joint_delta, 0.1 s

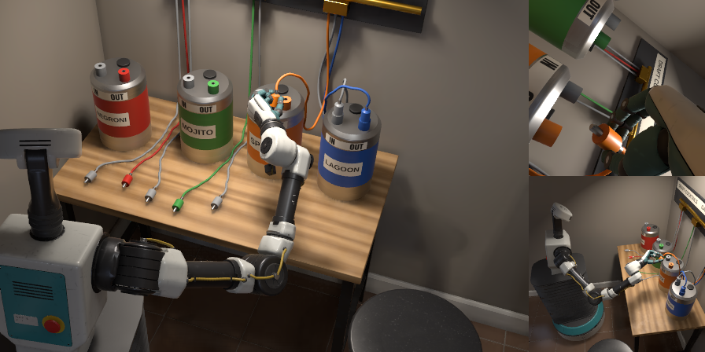R joints 48 46 84 -96 38 62, 693 -378 1055, 95 -32 -3, 32 94 9, 16, tips 15 30 124, 24 62 125, 7 60 125, -10 42 56, -22 41 51. Torso joints 180. Base. Camera -834 -558 2242, 71 9 -69, 15 -99 3

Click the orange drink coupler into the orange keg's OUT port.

R527425419609438258485t504526491i497487495m499487494r500501499l500500500
